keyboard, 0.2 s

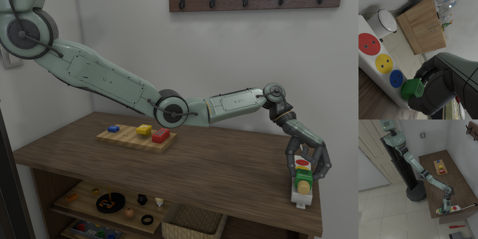R 372 473 739, -18 87 -45, 93 0 -38, 39, tips 19 27 148, 31 85 150, 8 85 149, -14 51 68. Base. Camera 1347, -1 36 93, 100 3 0

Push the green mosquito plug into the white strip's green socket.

> a1 f7 x15
